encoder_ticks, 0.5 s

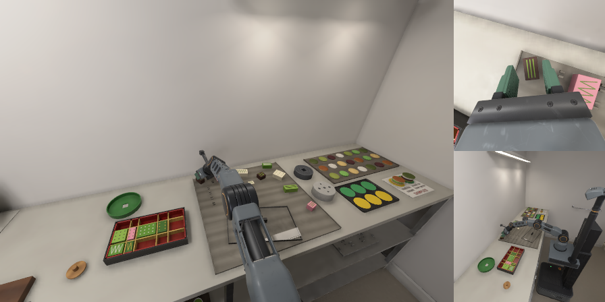R joints 2 66 45 39 34 125, 805 37 74, 63 33 -71, 45 -89 -1, 45. Torso joints 490. Base. Head -18 31. Camera 26 138 691, 81 -27 -51, -31 -95 0
2073,2804,2560,2493,2431,3467,45,490,0,0,2048,1841,2400

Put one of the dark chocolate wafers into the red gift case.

2063,2910,2404,2441,2459,3533,41,490,0,0,2048,1841,2400
